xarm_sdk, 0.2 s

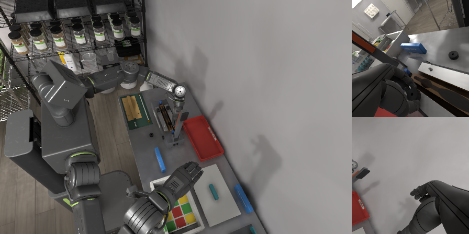R 380 -371 1343, 44 24 -87, 76 41 50, 81, tips 13 -10 103, 18 89 104, 3 90 105, -11 90 102, -24 88 86. L 552 90 934, 0 1 -100, 42 91 1, 17, tips 12 -25 104, 20 -55 105, 5 -54 104, -8 -34 51, -18 -34 46. Base. Camera 232 -575 1978, 26 54 -80, 93 -35 7
right.set_servo_cartesian([380.5, -371.2, 1342.5, 149.9, 0.0, 118.0])
right.set_gripper_position(850)
right.move_thumb(12.5, -10.4, 103.3)
right.move_index(17.7, 89.0, 104.3)
right.move_middle(3.3, 89.6, 105.3)
right.move_ring(-10.5, 89.9, 102.2)
right.move_little(-23.7, 87.8, 85.8)
left.set_servo_cartesian([551.5, 89.9, 933.6, 179.4, -0.1, 155.0])
left.set_gripper_position(178)
left.move_thumb(11.9, -24.7, 103.7)
left.move_index(20.3, -54.5, 104.9)
left.move_middle(5.4, -53.7, 104.4)
left.move_ring(-8.5, -33.8, 50.7)
left.move_little(-18.0, -33.7, 45.8)
base.move(0.0, 0.0, 0.0)

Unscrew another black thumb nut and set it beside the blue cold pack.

right.set_servo_cartesian([379.9, -370.4, 1343.0, 150.0, 0.1, 118.0])
left.set_servo_cartesian([550.7, 90.6, 934.1, 179.3, -0.2, 189.5])
left.set_gripper_position(19)
left.move_thumb(13.9, -38.7, 99.7)
left.move_index(19.1, -47.2, 102.7)
left.move_middle(5.2, -48.0, 102.1)
left.move_ring(-8.5, -34.8, 48.7)
left.move_little(-18.0, -34.7, 43.7)
